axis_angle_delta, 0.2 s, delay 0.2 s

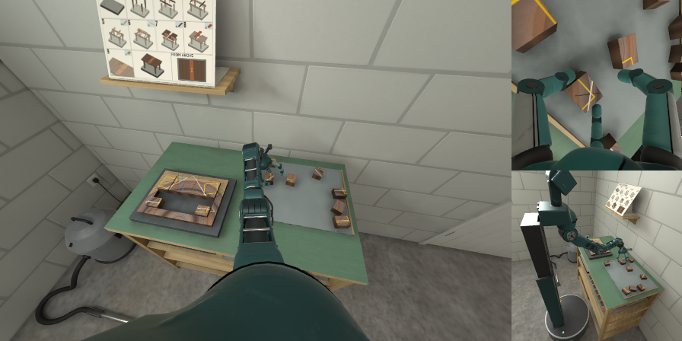R 664 41 56, 5 -54 -84, -83 -49 27, 74, tips 0 -46 153, 39 23 152, -39 23 153. Base. Camera 107 16 733, 64 13 -76, 20 -98 0

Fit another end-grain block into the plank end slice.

position: 0.0 0.0 -0.1; rotation: 0.62 -0.66 0.41 0.1; gripper: 6.6; thumb: 0.0 0.7 0.0; index: 0.0 0.0 0.0; middle: 0.6 -0.3 0.0
base: 0.0 0.0 0.0
